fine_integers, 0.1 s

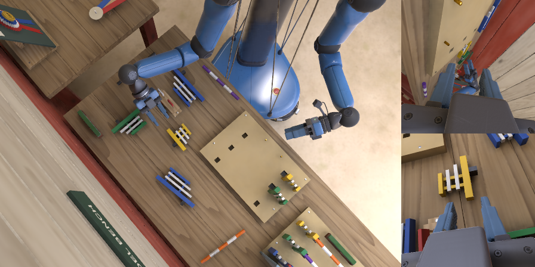R 410 -431 67, 58 50 -64, 66 -75 1, 40. L 452 67 109, 27 -91 -32, 45 -18 87, 40. Base. Camera 728 -260 1506, -18 -1 -98, -5 100 0
41034,-43081,6655,-24380,-9273,-11379,3984,45217,6711,10902,17927,6351,-727,3984,0,0,0

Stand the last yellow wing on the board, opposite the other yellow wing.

41213,-42961,6368,-24294,-9377,-11330,3984,45228,6766,10887,17919,6351,-731,3984,12,4,2
